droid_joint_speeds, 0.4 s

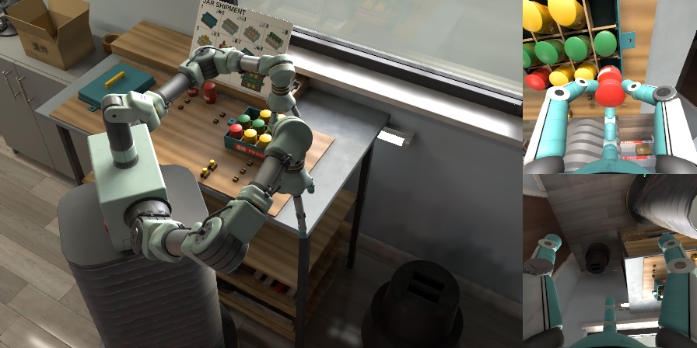R joints -24 131 57 96 -99 135 81, 377 -320 1274, 0 0 -100, 0 100 0, 142, tips 0 -82 147, 71 41 147, -71 41 147. L joints 98 36 -83 87 -130 127 -18, 547 212 1054, 0 0 -100, 91 -41 0, 37, tips 0 27 145, 23 -13 145, -24 -13 145. Torso joints 358. Base. Camera 37 -1173 2340, 21 66 -72, 95 -32 -2

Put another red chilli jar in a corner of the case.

[0.00, 0.00, 0.00, 0.00, 0.00, 0.00, 0.00, 0.00, 0.000, 0.000, 0.000, 0.000, 0.000, 0.000, 0.000, 0.000, 0.000, -0.27, 0.04, 0.03, 0.11, -0.06, -0.22, 0.17, 0.84, 0.000, 0.000, 0.000, 0.000, 0.000, 0.000, 0.000, 0.000, 0.000, 0.000, 0.000, 0.000, 0.000]
